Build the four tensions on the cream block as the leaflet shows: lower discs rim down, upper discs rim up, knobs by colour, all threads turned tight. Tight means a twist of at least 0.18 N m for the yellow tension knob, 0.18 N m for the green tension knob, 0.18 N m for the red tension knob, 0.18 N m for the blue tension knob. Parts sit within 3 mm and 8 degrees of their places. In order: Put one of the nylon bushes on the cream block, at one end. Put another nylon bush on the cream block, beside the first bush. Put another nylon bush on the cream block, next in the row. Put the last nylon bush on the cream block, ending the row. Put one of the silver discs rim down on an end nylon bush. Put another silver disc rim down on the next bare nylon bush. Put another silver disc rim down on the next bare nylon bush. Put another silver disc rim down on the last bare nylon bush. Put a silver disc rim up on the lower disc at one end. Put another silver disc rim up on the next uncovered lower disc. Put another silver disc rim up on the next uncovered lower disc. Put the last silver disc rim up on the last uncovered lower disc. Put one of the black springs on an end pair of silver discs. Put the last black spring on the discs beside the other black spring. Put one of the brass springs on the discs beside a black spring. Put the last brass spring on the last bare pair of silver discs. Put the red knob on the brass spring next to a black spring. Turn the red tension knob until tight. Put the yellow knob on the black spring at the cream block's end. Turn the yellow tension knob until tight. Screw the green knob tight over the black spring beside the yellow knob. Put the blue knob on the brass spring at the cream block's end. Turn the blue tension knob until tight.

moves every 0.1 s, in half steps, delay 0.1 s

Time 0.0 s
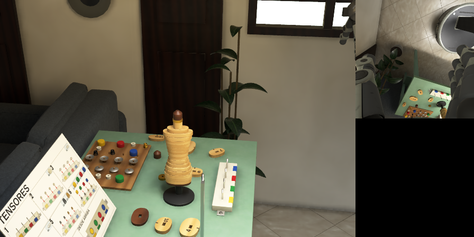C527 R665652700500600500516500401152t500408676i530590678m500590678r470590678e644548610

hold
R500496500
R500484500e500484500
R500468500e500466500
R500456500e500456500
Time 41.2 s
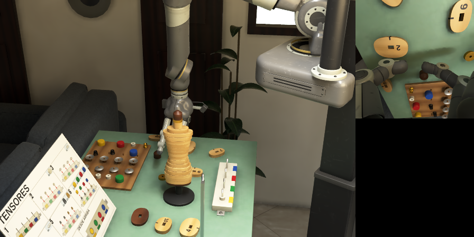C527 R498724656500600500464500407024t500475658i530625657m500523660r470625657e508563621

R400510541502528501500
R401510539502530501500
R402510535500530500500
R405514534500528500500
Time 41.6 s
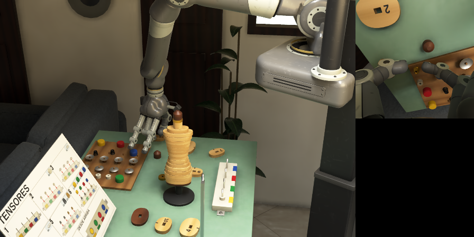C527 R477726665501600500445500416024t500475658i530625657m500523660r470625657e503577614

R412516532501526503500
R434518523501520503500
R459520513501514503500
R480514508
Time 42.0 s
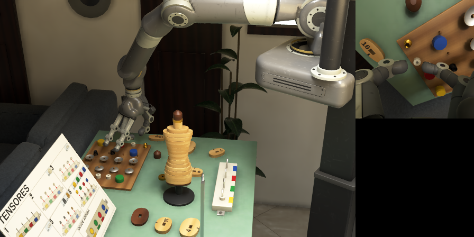C527 R458730671502600499431501428024t500475658i530625657m500523660r470625657e502592616

hold
hold
hold
R499516497
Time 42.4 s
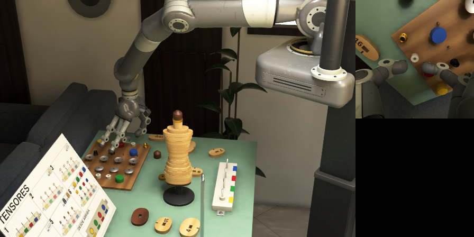C527 R455732672501600500428500430024t500475658i530625657m500523660r470625657e502595617

R499532497499500502500
R500538500
R500534500
R501520498
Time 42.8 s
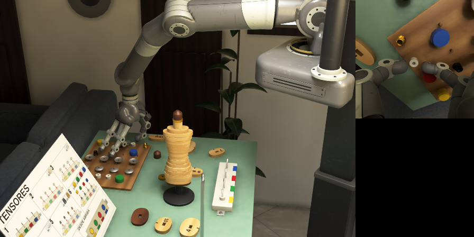C527 R455737672500600500428500430024t500475658i530625657m500523660r470625657e503600619

hold
R500504500
hold
Rt500503501m500497501
Rt500504501m500496501
hold
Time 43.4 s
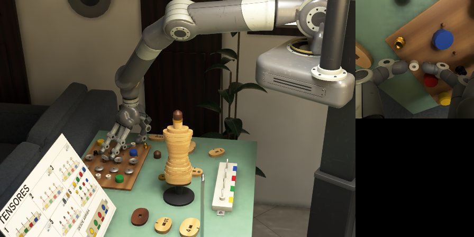C527 R455739672500600500428500430023t500476658i530625657m500522660r470625657e503602619

Rt500504500m500495500
Rt500504500m500495500
Rm500495500
Rt500504500m500495500
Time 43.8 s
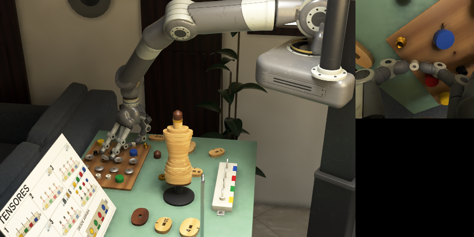C527 R455739672500600500428500430016t500478658i530625657m500518660r470625657e503602619

Rt500500499m500499499
Rt500501499i500497502m500496498r500497502
Rt500502498i500493506m500496497r500493506
Rt500503499i500492507m500495498r500492507
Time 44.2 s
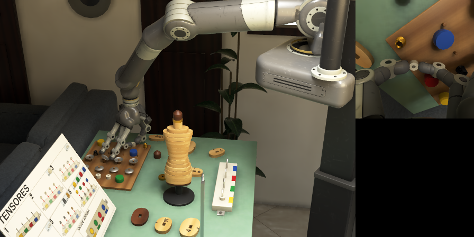C527 R455739672500600500428500430014t500478657i530623659m500516660r470623659e503602619

Ri500492506r500492506
Ri500492506m500497499r500492506
Ri500492506m500497499r500492506
Rt500504499i500492506r500492506
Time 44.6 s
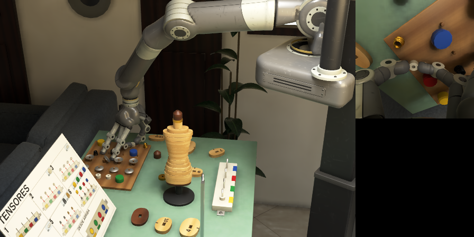C527 R455739671499600499429499430013t500479657i530618663m500515659r470617663e503602619

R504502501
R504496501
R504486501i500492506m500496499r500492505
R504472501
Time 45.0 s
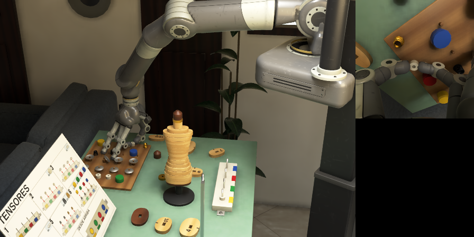C527 R455738671499600499428498430012t500479658i530613666m500515660r470613667e503601619

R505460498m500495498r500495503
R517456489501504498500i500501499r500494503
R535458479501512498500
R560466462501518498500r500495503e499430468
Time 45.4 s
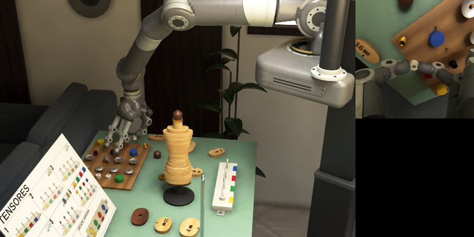C527 R458730670499600500427499432012t500480658i530608670m500516660r470605671e502593616

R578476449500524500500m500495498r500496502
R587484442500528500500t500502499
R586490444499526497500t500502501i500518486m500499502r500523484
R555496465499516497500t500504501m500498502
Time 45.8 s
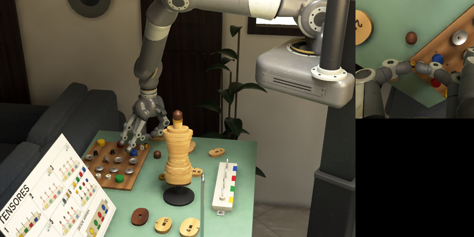C527 R475725659499600500415499447004t500482656i530607671m500510658r470600674e503577609

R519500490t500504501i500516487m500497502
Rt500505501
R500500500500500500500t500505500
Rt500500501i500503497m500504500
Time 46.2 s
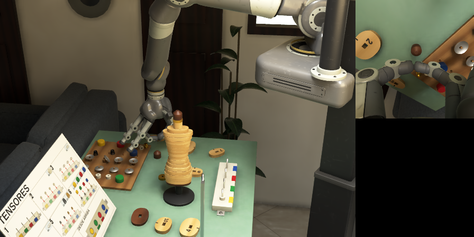C527 R479725656499600500413499451000t500486658i530622659m500508660r470624657e503573607

R497500501500504500500t500490500i500504496m500512500
R494502504501508498500t500487501m500514500
R487502506501516498500t500489500
R482500508500524500500m500506500
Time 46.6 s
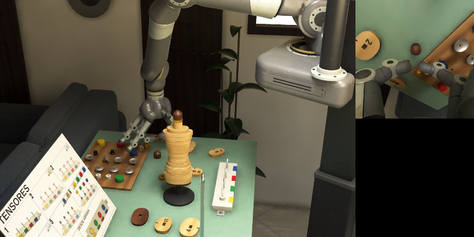C527 R479725656500600500410500456016t500479659i530622659m500519660r470625657e503573606

R479500512500528500500t500497499
R476502513498532499500
R477504511498534499500
R476504513500534500500
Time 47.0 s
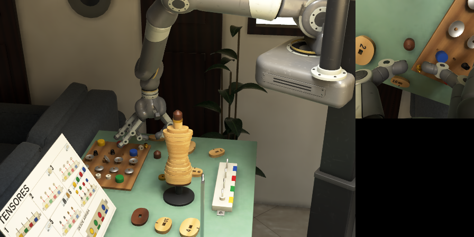C527 R474725659500600500403500478024t500475658i530622659m500523660r470625657e503577606

R474502512502532501500
R475502510499532502500
R476502513499534502500
R477502515500534500500
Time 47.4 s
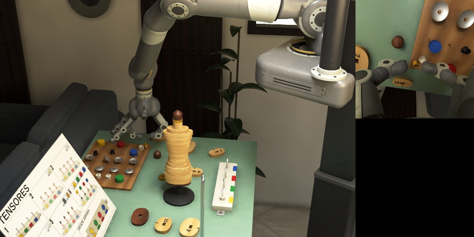C527 R468726661500600500400500503024t500475658i530622659m500523660r470625657e502581606

R477504511500530500500
R478506509500528500500
R485510507500522500500
R490514505501514503500
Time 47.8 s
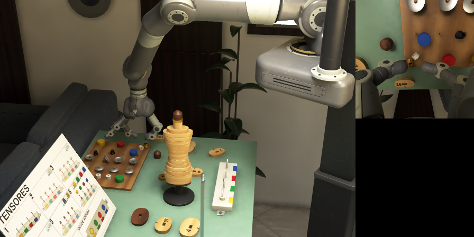C527 R463727664500600500404500527024t500475658i530622659m500523660r470625657e502586607

R495512502501508503500
hold
R499500502500500500500
R500500500
hold
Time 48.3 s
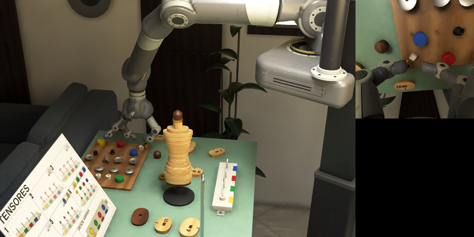C527 R462729664500600500405500532024t500475658i530622659m500523660r470625657e501589608

R500500500500496500500
R500498500498490499500
R500500500498480499500
R500500500500472500500
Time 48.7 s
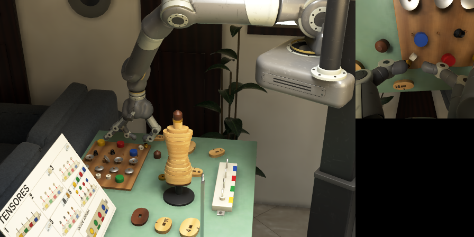C527 R462729664500600500403500526024t500475658i530622659m500523660r470625657e501589608

R502500501500468500500
R503500499500466500500
R502500501500464500500
R502500501500464500500
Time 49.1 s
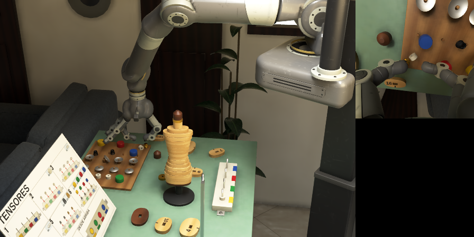C527 R463729664500600500400500501024t500475658i530622659m500523660r470625657e502588609

R501500498500464500500
R501500498500464500500
R503500499500464500500
R503500499500464500500
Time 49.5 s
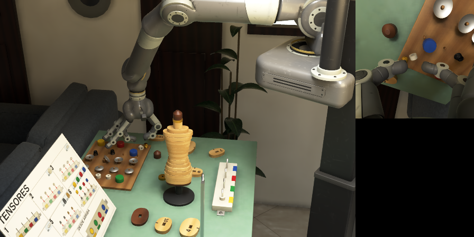C527 R463729664500600500404500472024t500475658i530622659m500523660r470625657e502588609

R500500500500464500500
R500500500500464500500
R503500499500464500500
R503500499500464500500
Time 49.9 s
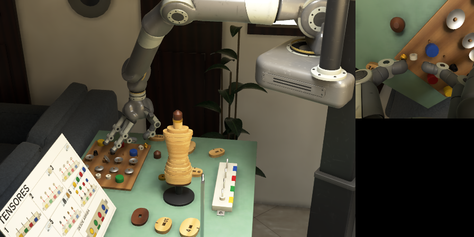C527 R463729664500600500416500446024t500475658i530622659m500523660r470625657e502587610

R500500500499464502500e502492513
R500500500499466502500
R502500501500466500500
R503500499500464500500
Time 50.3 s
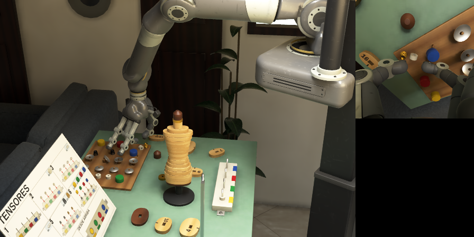C527 R463729664500600499434499425024t500475658i530622659m500523660r470625657e502585612

R501500498500464500500
R503500499500464500500
R502500501500464500500
R502500501500464500500
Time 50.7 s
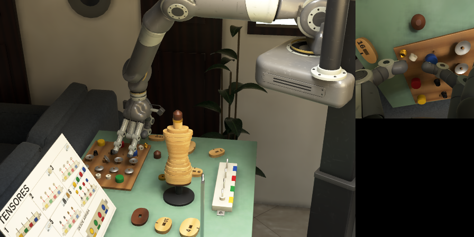C527 R464729663500600499458499409024t500475658i530622659m500523660r470625657e502585613

R503500499500464500500
R503500499500464500500
R500500500500464500500
R500500500500464500500
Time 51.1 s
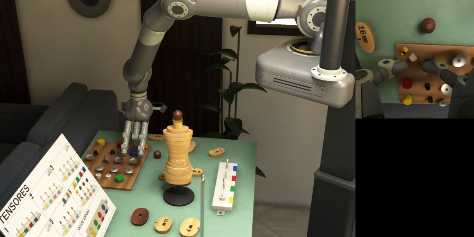C527 R464729663500600499485499401024t500475658i530622659m500523660r470625657e502584614

R501500498500464500500e502494513
R501502498500464500500
R500502500499464502500
R502500501499464502500
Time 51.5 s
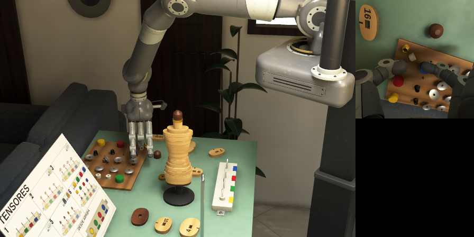C527 R464730663500600499513499401024t500475658i530622659m500523660r470625657e503583616

R503500499500466500500
R503500499500466500500
R500502500500466500500
R500502500500468500500
